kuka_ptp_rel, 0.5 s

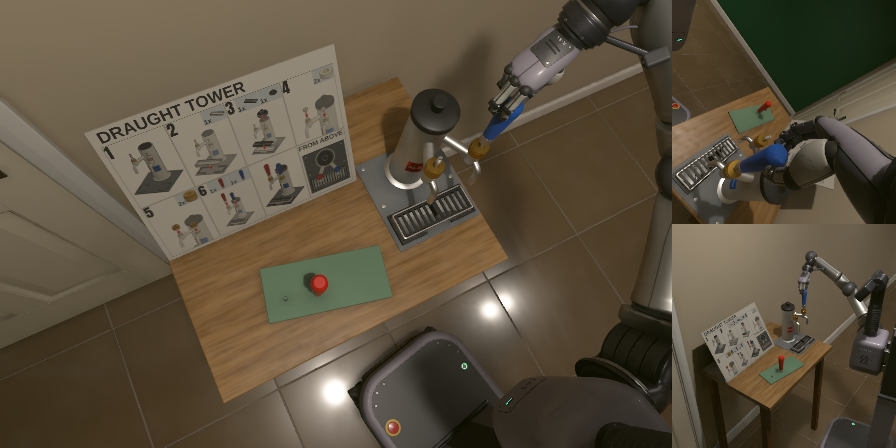R joints 125 43 92 57 -46 -106 -52, 484 -189 1146, 0 1 -100, 8 100 1, 26, tips 12 20 104, 20 58 105, 5 58 105, -9 36 47. Torso joints 647. Base. Camera 371 255 1668, 21 -24 -95, -60 -80 7

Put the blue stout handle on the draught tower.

PTP_REL {A1 13.53, A2 10.61, A3 -11.07, A4 28.13, A5 -22.18, A6 19.58, A7 59.84}
GRIP(9.9)
SET_thumb({thumb_x 0.6, thumb_y 6.9, thumb_z -2.9})
SET_index({index_x 0.4, index_y -2.9, index_z -1.0})
SET_middle({middle_x -0.1, middle_y -4.7, middle_z -1.9})
SET_torso({t1 0.9})
